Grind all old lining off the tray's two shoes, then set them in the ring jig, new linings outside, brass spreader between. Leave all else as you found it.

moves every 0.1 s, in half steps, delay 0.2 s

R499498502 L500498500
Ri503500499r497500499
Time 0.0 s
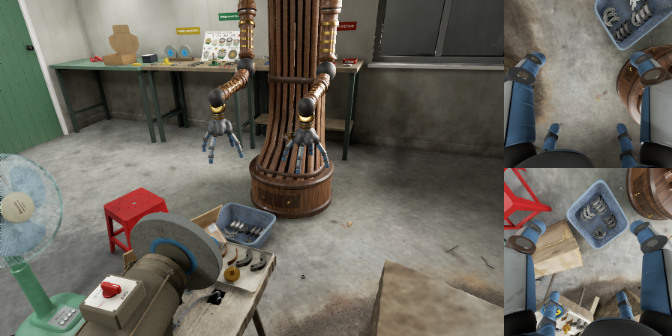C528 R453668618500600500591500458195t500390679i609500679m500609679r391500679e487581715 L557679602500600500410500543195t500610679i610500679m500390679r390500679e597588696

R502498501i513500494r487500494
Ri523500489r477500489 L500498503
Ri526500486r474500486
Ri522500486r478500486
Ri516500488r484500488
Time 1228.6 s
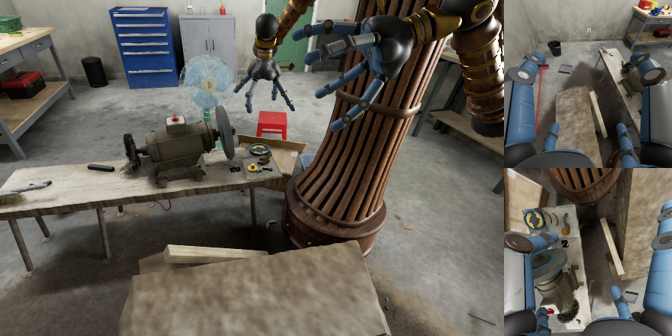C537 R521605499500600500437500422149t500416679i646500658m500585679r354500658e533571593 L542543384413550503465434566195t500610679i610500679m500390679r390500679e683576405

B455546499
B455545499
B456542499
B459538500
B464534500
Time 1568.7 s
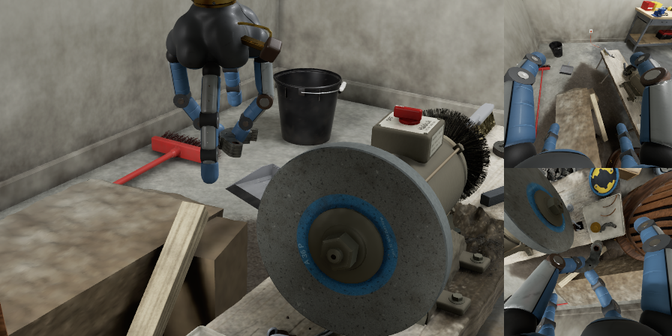C524 R489590490505600508401504511006t500482679i616500677m496508674r384500677e545510402 L369503582564550559572434478195t500610679i610500679m500390679r390500679e287536471

hold
Rm505480485
hold
hold
hold
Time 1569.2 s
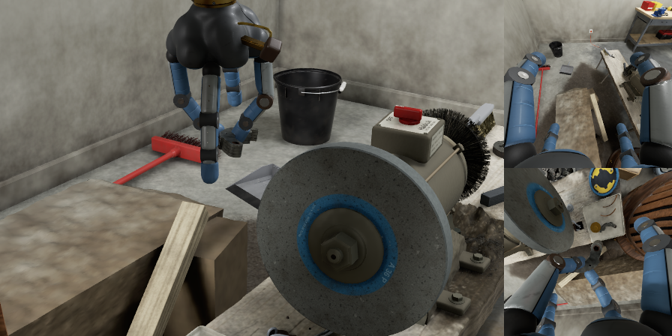C524 R489590490505600509401504511006t500482679i616500677m497508674r384500677e545510402 L369503582564550559572434478195t500610679i610500679m500390679r390500679e287536471

hold
hold
hold
hold
hold
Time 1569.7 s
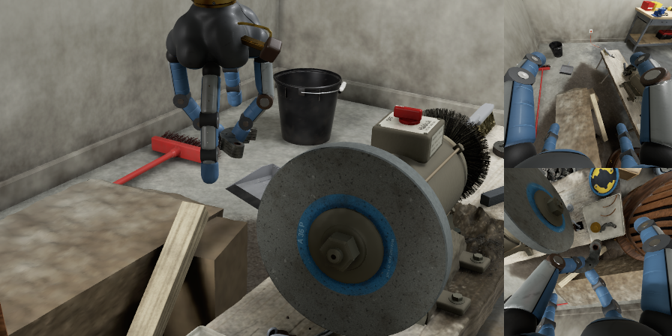C524 R489590490505600509401504511006t500482679i616500677m497508674r384500677e545510402 L369503582564550559572434478195t500610679i610500679m500390679r390500679e287536471

hold
hold
hold
hold
Rm503480486
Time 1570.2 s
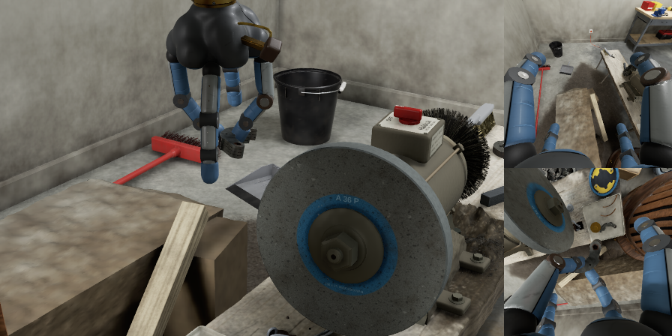C524 R489590490505600509401504511006t500482679i616500677m497508674r384500677e545510402 L369503582564550559572434478195t500610679i610500679m500390679r390500679e287536471

hold
hold
hold
hold
hold
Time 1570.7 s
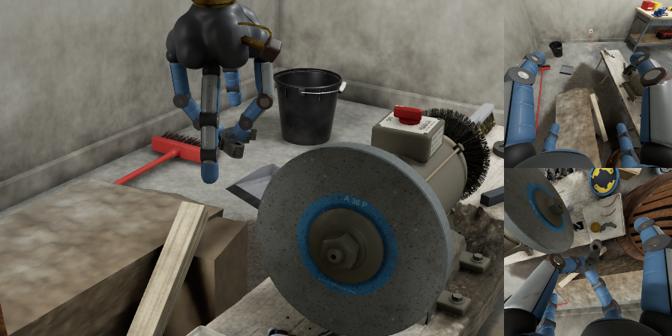C524 R489590490505600508401504511006t500482679i616500677m497508674r384500677e545510402 L369503582564550559572434478195t500610679i610500679m500390679r390500679e287536471

hold
hold
hold
hold
R530494542489524506500
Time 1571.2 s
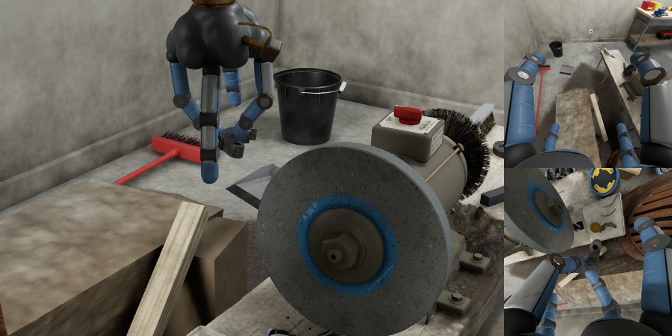C524 R489590490505600508401504511006t500482679i616500677m497508674r384500677e545510402 L369503582564550559572434478195t500610679i610500679m500390679r390500679e287536471

R559484579476548514500
R577482593471552516500
R586488588473544512500e495524576
R593496572480528506500e512498562
R598504555488512503500
